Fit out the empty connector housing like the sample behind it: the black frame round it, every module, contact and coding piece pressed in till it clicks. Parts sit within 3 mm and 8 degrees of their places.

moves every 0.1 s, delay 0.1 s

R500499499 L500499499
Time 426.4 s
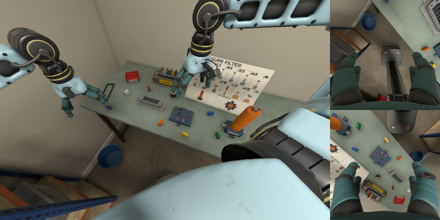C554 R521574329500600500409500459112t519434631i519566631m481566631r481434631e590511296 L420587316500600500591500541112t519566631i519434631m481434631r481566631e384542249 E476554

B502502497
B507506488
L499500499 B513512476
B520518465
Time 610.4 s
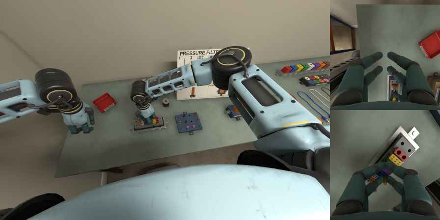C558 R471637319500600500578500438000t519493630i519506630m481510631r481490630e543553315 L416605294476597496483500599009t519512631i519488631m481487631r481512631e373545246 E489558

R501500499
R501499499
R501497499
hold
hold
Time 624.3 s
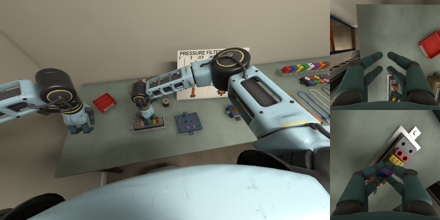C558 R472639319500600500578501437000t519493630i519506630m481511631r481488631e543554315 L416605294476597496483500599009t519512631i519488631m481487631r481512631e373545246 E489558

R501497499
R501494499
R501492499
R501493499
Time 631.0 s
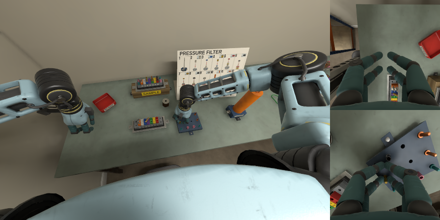C558 R519645323500600500592500460000t519493631i519506630m481512631r481491631e584552309 L416605294476597496483500599009t519512631i519488631m481487631r481512631e373545246 E489558

R500475499
R498466499
R487455498
R473449496500499500500e488476505
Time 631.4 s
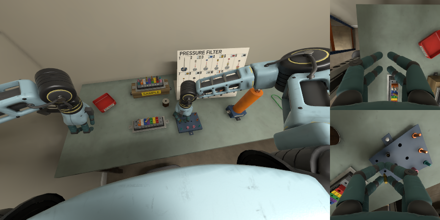C558 R519637323500600501592500460000t519493631i519506630m481511631r481490631e586547308 L416605294476597496483500599009t519512631i519488631m481487631r481512631e373545246 E489558

R454456493500498500500
R440468491499497500500
R430482490499496500500
R425491489500496500500
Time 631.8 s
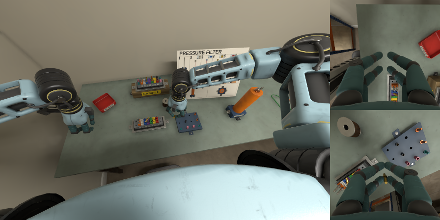C558 R507625321500600501592500461000t519493631i519506630m481511631r481490631e578543311 L416605294475597496483500599009t519512631i519488631m481487631r481512631e372545246 E489558

R423497489500496501500
R425500488500496501500
R432505489500496501500
R443511490
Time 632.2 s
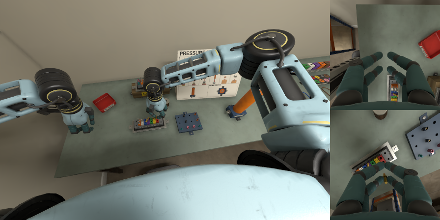C558 R480623318501600500594499466000t519493631i519506630m481511631r481490631e551545316 L416605294475597496483500599009t519512631i519488631m481487631r481512631e373544246 E489558

R461516493e461512496
R478518496e477511497
R491514499e489506498 Le500497500
hold
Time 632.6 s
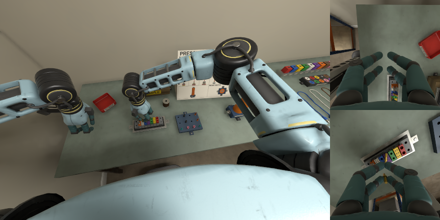C558 R468628316501600499595499468000t519493631i519506630m481511631r481490631e540549315 L416605294476597496483500599009t519512631i519488631m481487631r481512631e373544246 E489558

R501503499
hold
hold
hold
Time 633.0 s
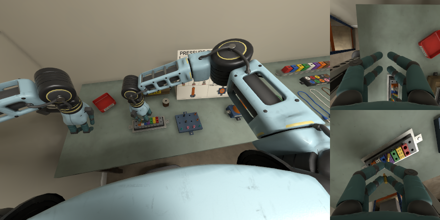C558 R467628315500600500595500468000t519493631i519506630m481511631r481490631e540548315 L416604294476597496483500599009t519512631i519488631m481487631r481512631e373543246 E489558

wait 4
R502500499
hold
hold
hold
R502493500
R502486502
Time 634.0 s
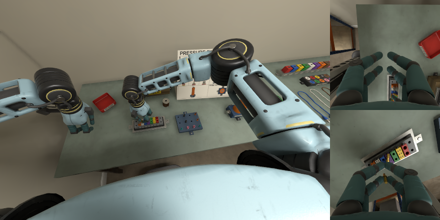C558 R467629315500600500595500468000t519493631i519506630m481511631r481490631e540548315 L416604294476597496483500599009t519512631i519488631m481487631r481512631e373543246 E489558

R503482510499500497500
R504484517498500495500
R505497520498500493500
R505511519498500494500
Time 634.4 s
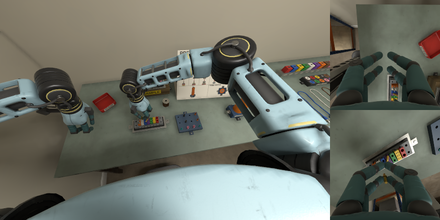C558 R468624319504600499595496468000t519493631i519506630m481511631r481490631e540546315 L416604294476597496483500599009t519512631i519488631m481487631r481512631e373543246 E489558

R504521513
R503524507
R502521502
R502516500500500500500
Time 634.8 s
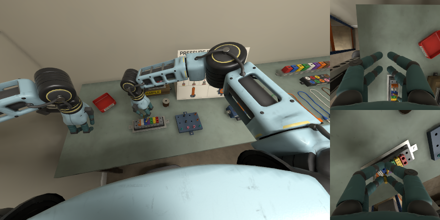C558 R469631323508600497594491468000t519493631i519506630m481511631r481490631e537551314 L416604294476597496483500599009t519512631i519488631m481487631r481512631e373543246 E489558

R502511499
R501508500
hold
R501502499
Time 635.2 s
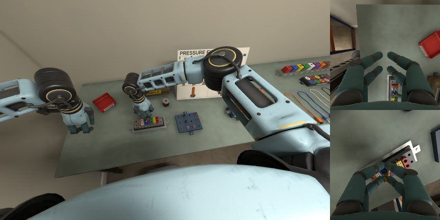C558 R469634324508600497594491468000t519493631i519506630m481511631r481490631e536553314 L416604294476597496483500599009t519512631i519488631m481487631r481512631e373543246 E489558

hold
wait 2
R501500499
R501501499
hold
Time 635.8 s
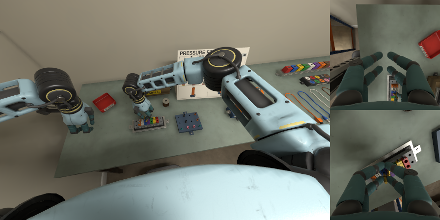C558 R469634323508600497594491468000t519493631i519506630m481511631r481490631e536553314 L416604294476597496483500599009t519512631i519488631m481487631r481512631e373543246 E489558

R501502499
R501502499
R502503499
R502503499
